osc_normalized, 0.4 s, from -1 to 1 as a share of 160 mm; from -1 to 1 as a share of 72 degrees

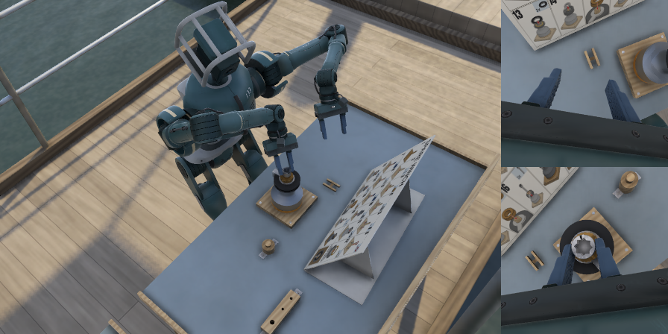R 377 -7 198, 47 -19 -86, -38 -93 0, 31. L 389 235 208, 45 -21 -87, -44 -90 -1, 65. Base. Camera 1083 -711 1458, -50 39 -78, 67 74 -7

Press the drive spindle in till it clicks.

[0.000, -0.003, -0.125, 0.000, 0.000, 0.000, 0.61, 0.000, 0.000, 0.000, 0.000, 0.000, 0.000, -0.19, 0.000, 0.000, 0.000]
